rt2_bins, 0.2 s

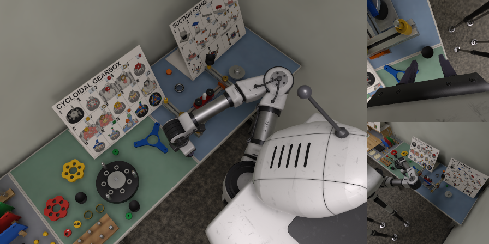R 520 -45 112, -4 -24 -97, -99 16 0, 54. Base. Camera 215 293 1227, 31 -33 -89, -70 -71 1

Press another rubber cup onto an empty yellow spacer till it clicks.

0 127 124 109 128 128 127 130 128 128 128
